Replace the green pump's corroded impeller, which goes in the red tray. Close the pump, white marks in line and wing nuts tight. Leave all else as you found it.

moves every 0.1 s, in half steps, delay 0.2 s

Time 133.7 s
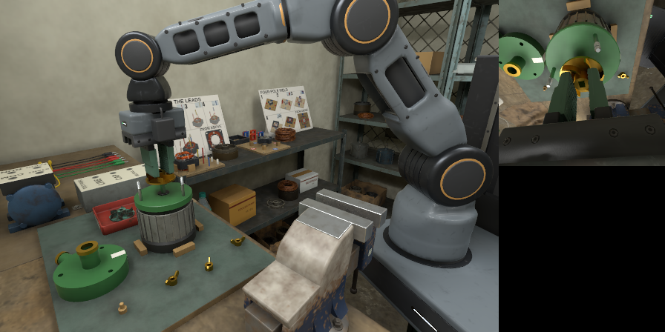C520 R457549370500600500574500567018e541487371

hold
hold
hold
hold
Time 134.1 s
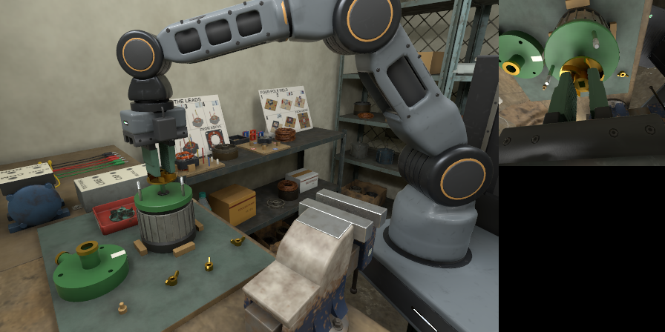C520 R457548370500600500574500567018e542487371

R496504498
R496508498
R499510498
R501510497
R502510496
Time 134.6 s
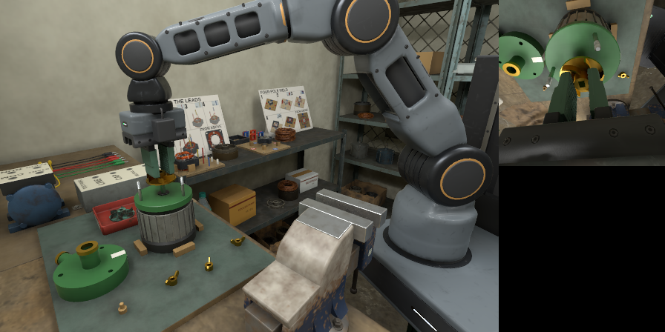C520 R457549370500600500574500567018e541487371

R501512497
R501512497
R501512497
R501512497
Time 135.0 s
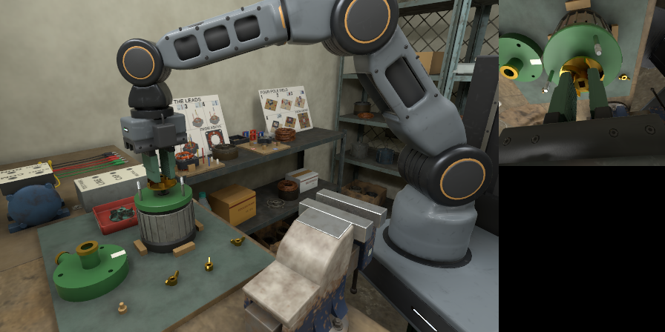C520 R457552370500600500574500567018e541487371

R499512498
R499512498
R501510497
R501508497
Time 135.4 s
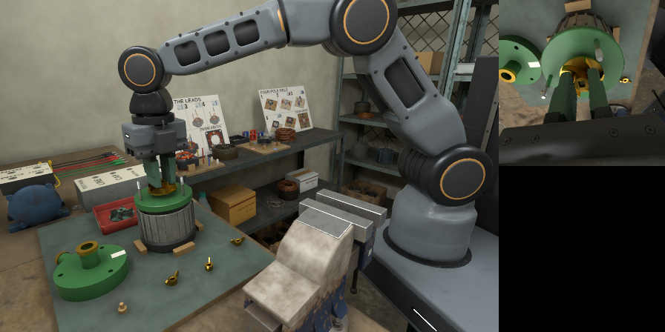C520 R457554370500600500574500567018e541488371

hold
hold
R501502497500500500510
R501502497500500500508
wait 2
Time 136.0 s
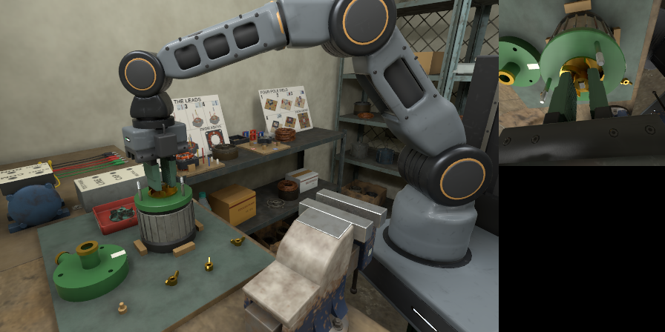C520 R457555370500600500574500567018e541488371

hold
R499502498
hold
hold
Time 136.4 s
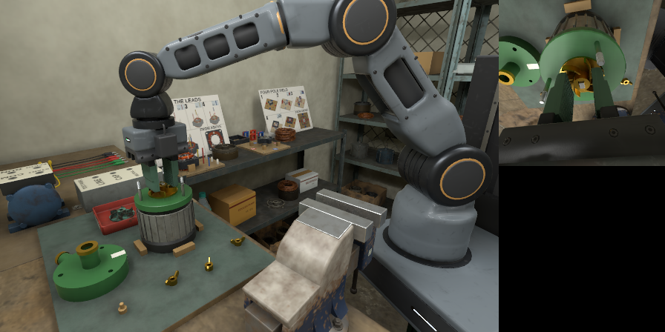C520 R457555370500600500574500567026e541488371

hold
hold
hold
R502500499
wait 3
R499484496500498500500
R497462492500496507520
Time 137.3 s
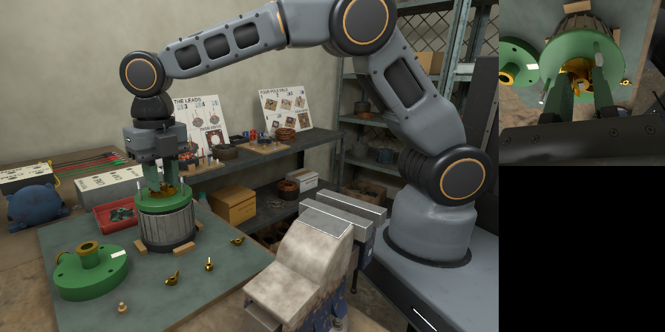C520 R457555370500600500574500567026e541488371

R483444478497490531500
R465438458496484555500
R447450434499480568500
R434472414503476565500
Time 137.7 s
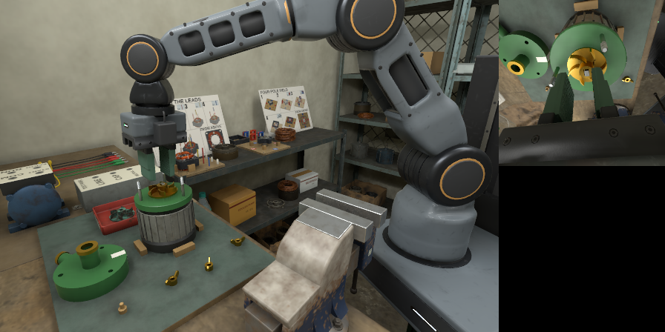C520 R455548368489599498571509570026e545485370

R433510410517474539500
R436544418529476512500
R446574440540484495500
R464584464547490491500
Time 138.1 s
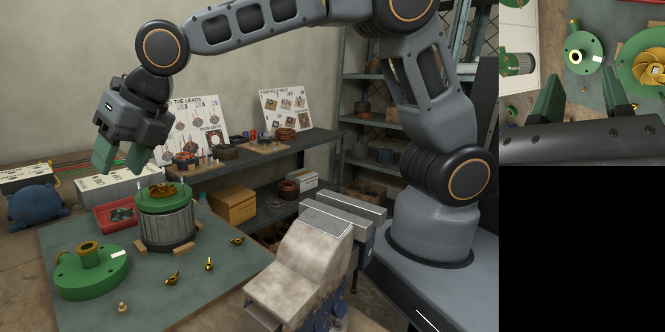C520 R444541351450587497548531582046e550482366

R484568479534494494500
R497548488518496498500
R503524493507498500500
hold
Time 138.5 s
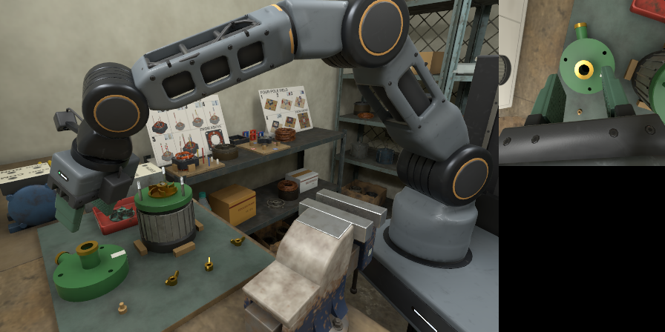C520 R435557343454587517541503591046e537492357

hold
hold
hold
hold
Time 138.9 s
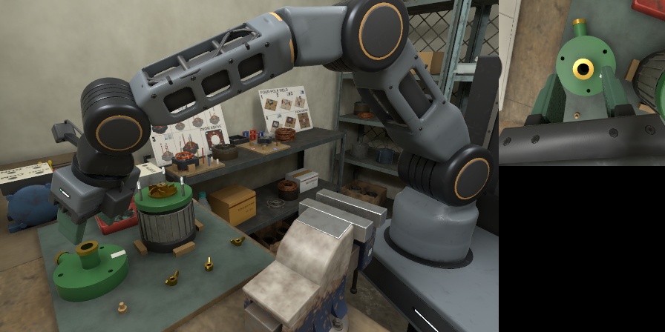C520 R436559342454586520540500592046e537493356

R493506500
R494506499
R493504500
hold
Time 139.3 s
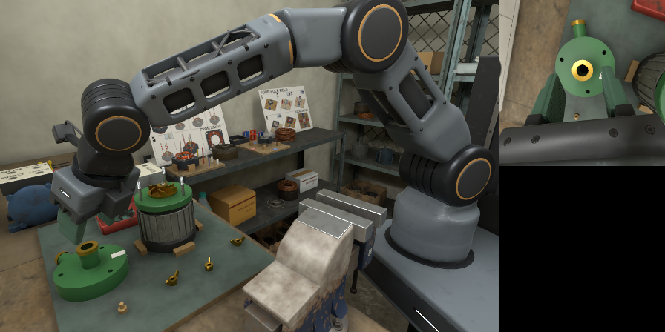C520 R435560343454586520540500592046e536494356

hold
R499504498
hold
R494508499502498499500
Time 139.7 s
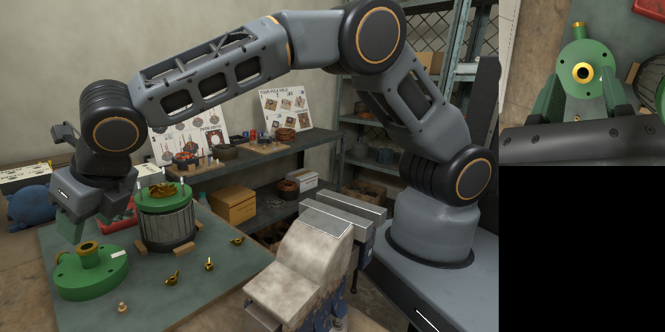C520 R435560343454586520540501592046e535494356

R485522503502496499500
R480538506500494500500
R482548505500494500500
R488546503500496500500
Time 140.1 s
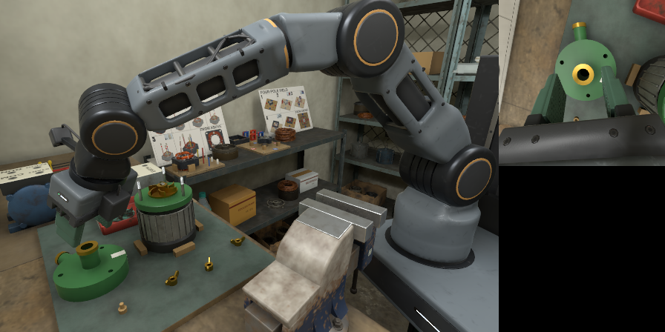C520 R434562343454586520538500592046e534496356

R493538500
R497526499
R499514498
hold
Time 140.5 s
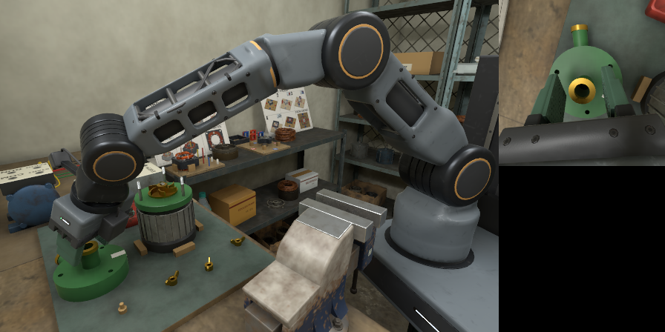C520 R431571344453587518535500593046e531499356

hold
R498502497500500500460
R498502497500500500460
R498502497500500500460
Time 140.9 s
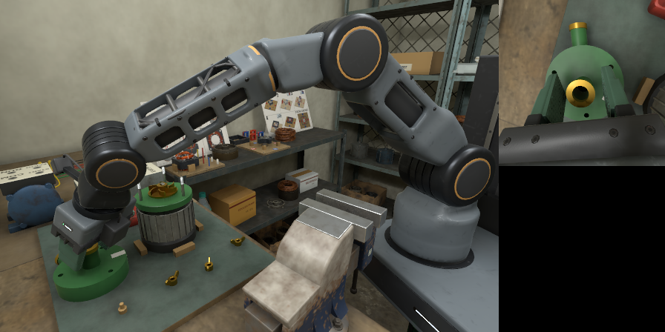C520 R431572344453587518535500594046e531499356

R497502499500500500460
hold
hold
hold
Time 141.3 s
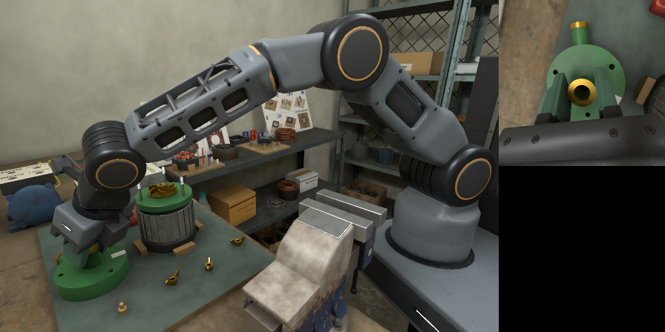C520 R431572344453586518535500594030e530500356

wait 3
R497484499
R498462501500498500500
R500430500
R507404500500496500500
R515386504
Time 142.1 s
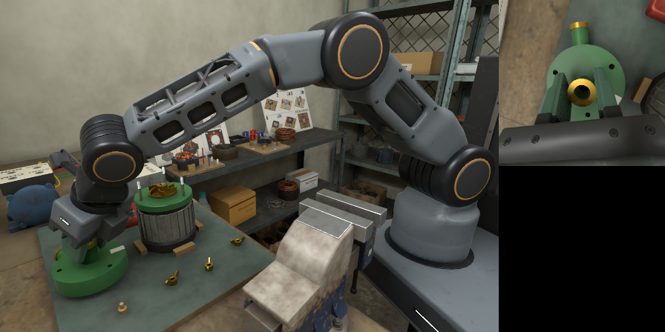C520 R431569344453587517535500594030e531498356

R525384512501496502500
R530392528501494502500
R538406542500494500500
R553428561499494498500
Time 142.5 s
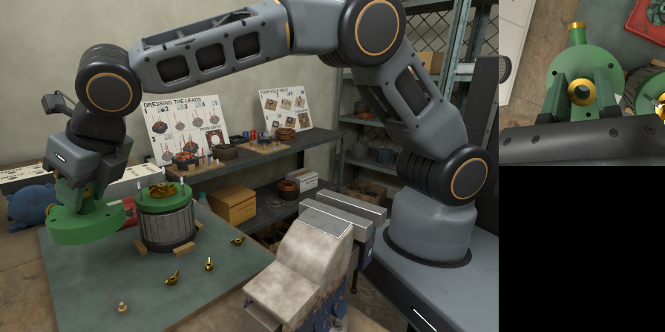C520 R433546347452586516532500595030e539490359

R562458572500494500500
R561492574500496500500
R556520566
R537534545502498499500
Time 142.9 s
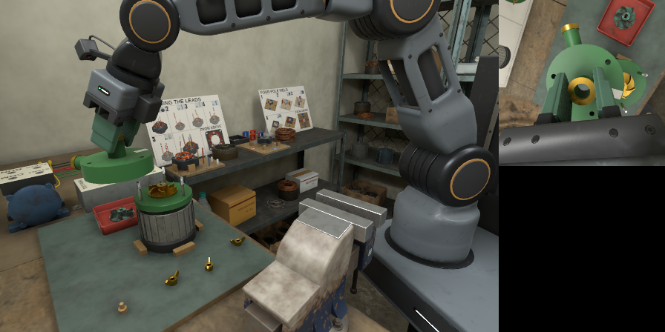C520 R445530359451586513528501596029e552480366

R520532523
R507520507
hold
hold
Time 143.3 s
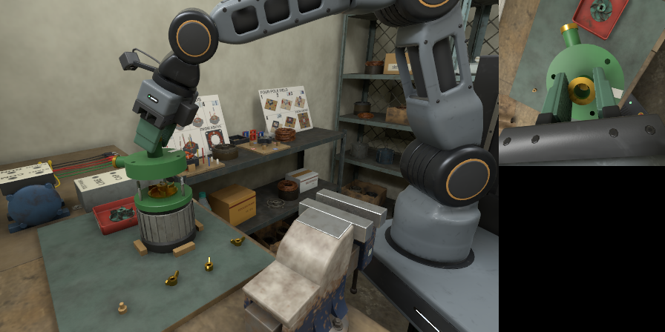C520 R454536370451586513526500597029e561476370

hold
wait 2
R502498496
R504496495
hold
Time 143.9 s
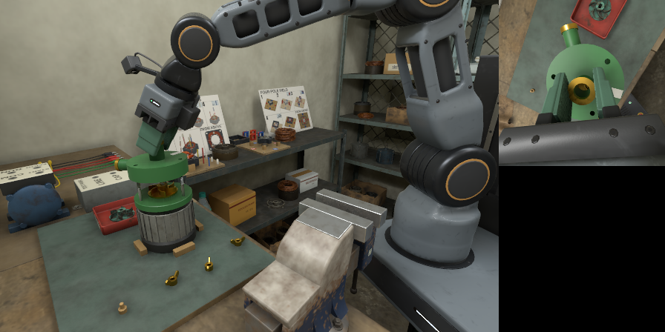C520 R455536371451586513526500597029e561476370

hold
hold
hold
hold
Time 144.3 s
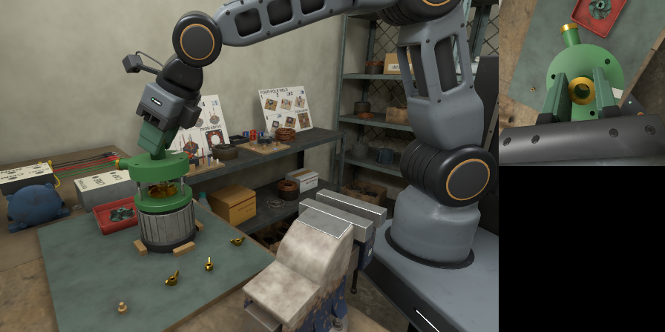C520 R455536370451586513526500597029e562476370

R501500497
R502502499
R500506500
R499510498
R499510498
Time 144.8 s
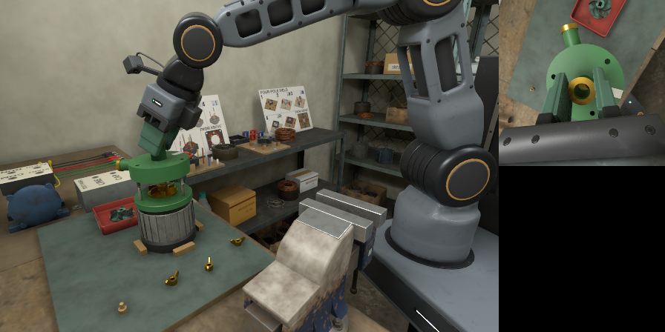C520 R456537370451586513526500597029e562476370

R499510498
R499516498
R499520498
R497500499499500498500
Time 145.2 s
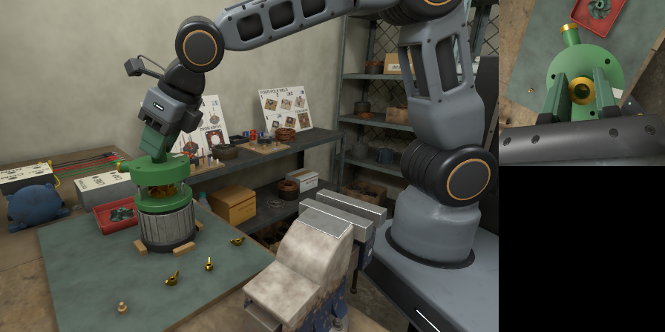C520 R456537370451586514526499597029e562476370

hold
hold
hold
hold
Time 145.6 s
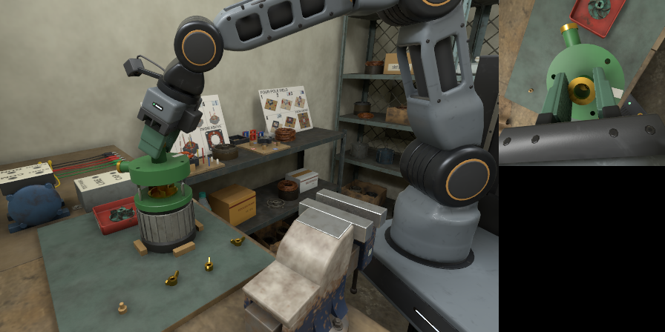C520 R455537370451586514526499597029e562476370

hold
R499502496497500499500
R499504496
hold
R499506498
hold
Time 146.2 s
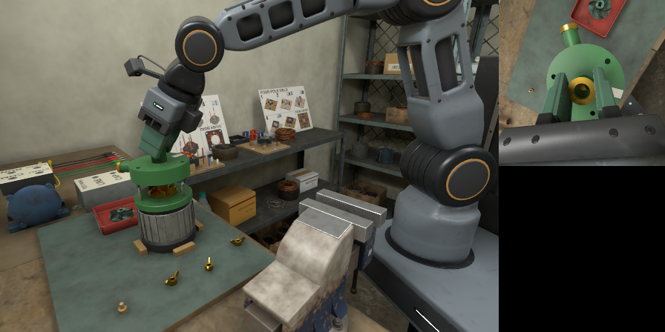C520 R456537370451586513526500597029e562476370

R499508496
R498506497
hold
R496506498
hold
R496506501
R498506501
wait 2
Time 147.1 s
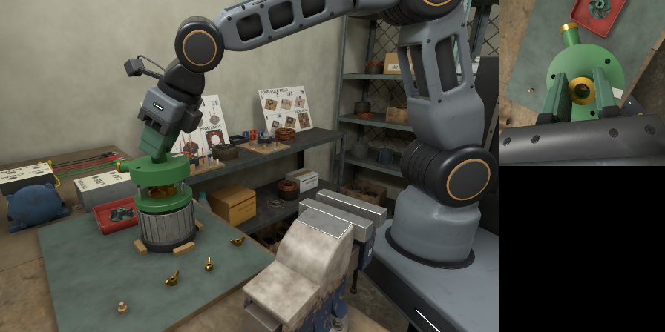C520 R456537370451586513526500597029e562476370

R500508500
R501506497
hold
R498506497
R497506495499500498500
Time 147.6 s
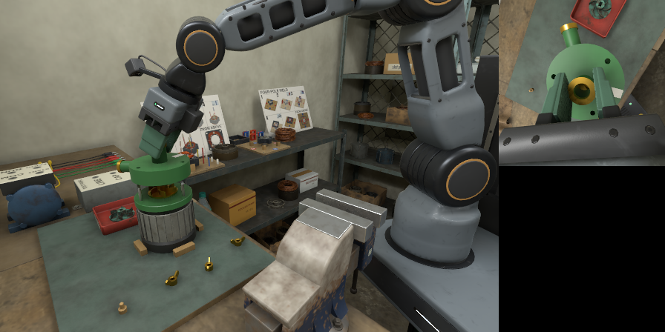C520 R456537370450586513526500597029e562476370

hold
R497506495
R494506494
hold
R493506497
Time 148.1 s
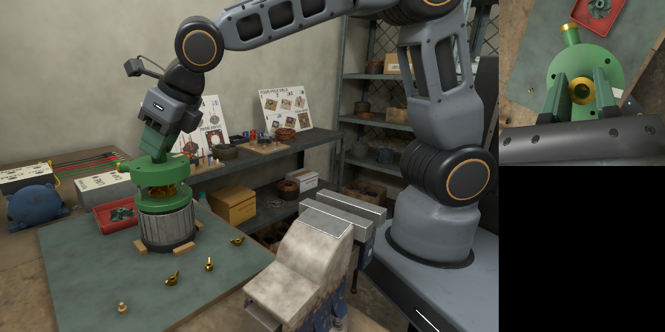C520 R456537370451586514526499597029e562476370

R493506500
hold
R495506503
R496506505
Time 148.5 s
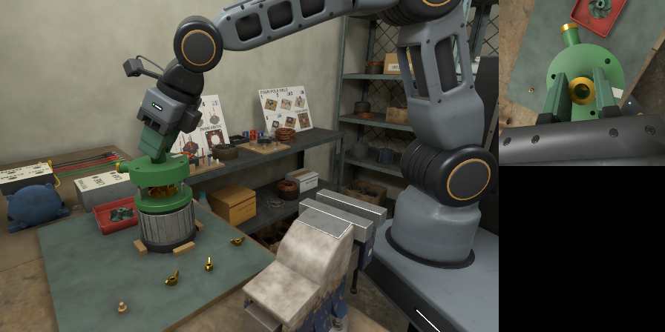C520 R455537370451586514526500597029e561476370

R496506505
R501506504
hold
R501504502
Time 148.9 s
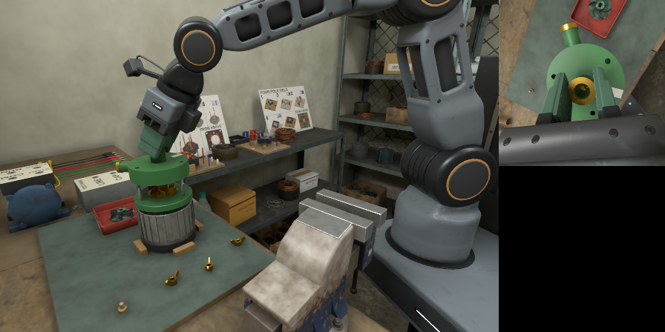C520 R455537371451586513526500597029e561476370

R503504501
R504506499
R504506495
R503504493
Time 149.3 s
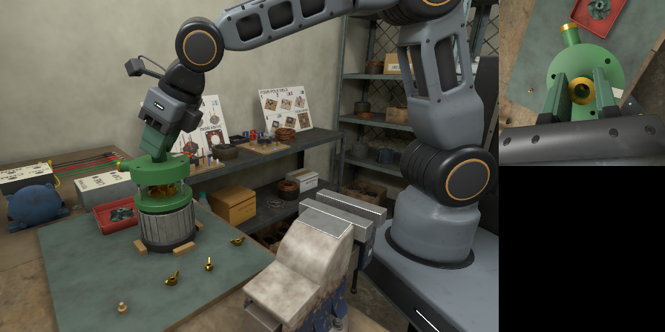C520 R456537371451586513526500597029e562476370

R500504493
R499506491
R498506489
hold
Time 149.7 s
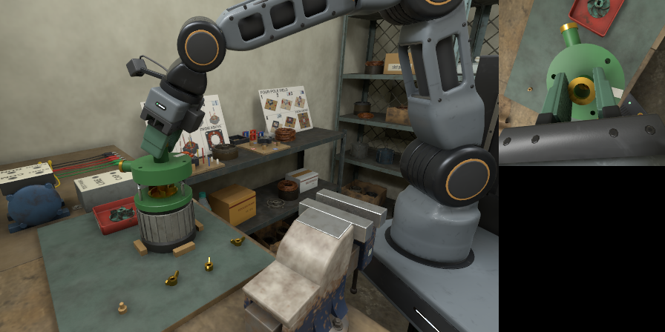C520 R456537371451586513526500597029e563476370

R494504494
R491504494
hold
R493506497
